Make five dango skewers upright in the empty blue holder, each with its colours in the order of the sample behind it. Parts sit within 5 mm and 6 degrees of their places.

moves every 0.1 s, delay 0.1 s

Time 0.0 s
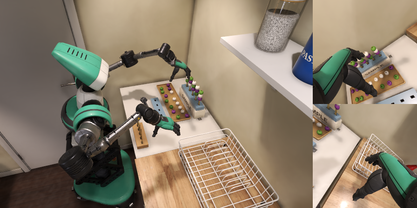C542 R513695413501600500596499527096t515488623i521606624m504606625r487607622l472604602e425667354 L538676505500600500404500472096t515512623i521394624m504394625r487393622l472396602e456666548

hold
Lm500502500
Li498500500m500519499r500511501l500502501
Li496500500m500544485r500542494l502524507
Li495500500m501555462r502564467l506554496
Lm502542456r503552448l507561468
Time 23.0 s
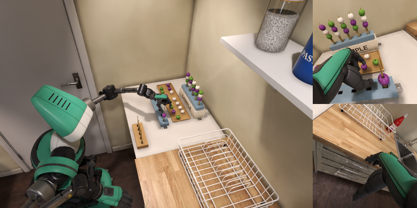C542 R458725342501600500600499509096t515488623i521606624m504606625r487607622l472604602e363705302 L521733499532592479415518450031t515485624i515422625m506456573r490460565l478460558e416730538

L548512523499491502500l501501501
L545512522499490501500
L541510520500491501500
L532508515500493501500l500501501
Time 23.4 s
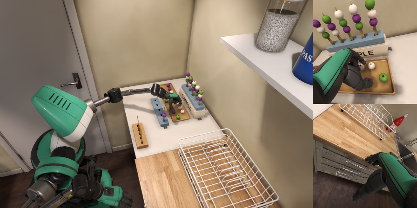C542 R458725342501600499600499509096t515488623i521606624m504606625r487607622l472604602e363705302 L540738509531593481422513439031t515485624i515422626m506457574r490460566l479460559e427728527

L521505509500495500500
L510502505
L503500502
hold
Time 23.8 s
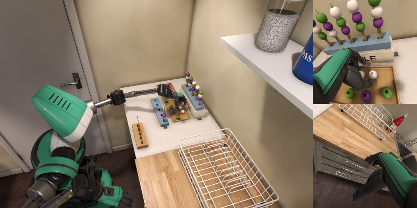C542 R458725342501600500600499509096t515488623i521606624m504606625r487607622l472604602e363705302 L547741513531593482425512435031t515485624i515422626m506457574r490460566l478461559e433726519

hold
L502506498t499497500i500503500
L503512496t499495500i500505500
L504517495i500505500
L503518495t500496500i500506500
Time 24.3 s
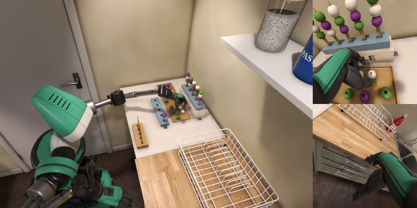C542 R458725342501600500600499509096t515488623i521606624m504606625r487607622l472604602e363705302 L548743512531593482425513435028t515483624i515424626m506457574r490460566l478461559e434727518

L502516497t500496500i500506500
L500513499t500496500i500506500
L499507500t500496500i500506500
Lt500496500i500506500
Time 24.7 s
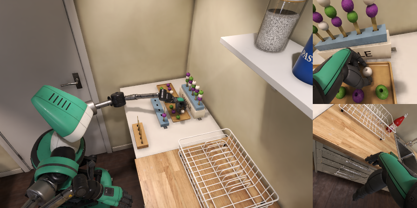C542 R458725342501600500600499509096t515488623i521606624m504606625r487607622l472604602e363705302 L549749510531593482425513435021t515479624i515430626m506457574r490460566l478461559e434731518

L500500500t500496500i500506500
Lt500495500i500506500
Lt500498499i500504499
Lt501493498i501507497m500500498r500500498l501499498
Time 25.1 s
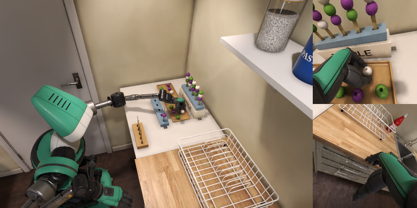C542 R458725342501600500600499509096t515488623i521606624m504606625r487607622l472604602e363705302 L549750510531593482425513435014t515475625i515436626m506457574r490460566l478461559e434731518

Lm500500497r500500497
L500499500t500495499i500503499l501500497
L500491500m500500497r500500497l500500498e501492500
L499481500m500500497l500500498
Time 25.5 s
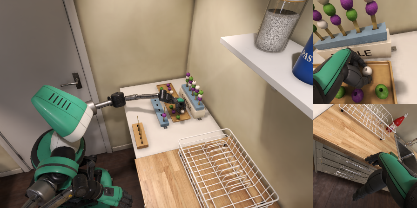C542 R458725342501600500600499509096t515488623i521606624m504606625r487607622l472604602e363705302 L549750510531593482425513435013t515475624i515436625m506456572r490460563l479461557e434731518

L493469498500501500500m500500497r500499498
L486462494
L476461489500503500500
L468465484500505500500
